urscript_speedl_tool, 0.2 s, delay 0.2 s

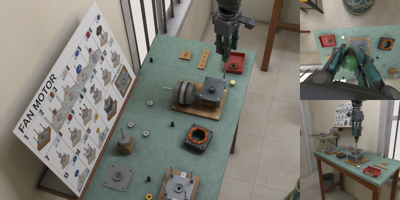R 165 1018 951, 3 100 0, -64 1 -77, 31. Camera 1278, -8 80 59, 100 9 0

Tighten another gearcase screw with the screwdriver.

speedl(in_tool([-0.031, -0.004, -0.002, 0.04, -0.02, -1.89]), a=5)
rq_move(209)
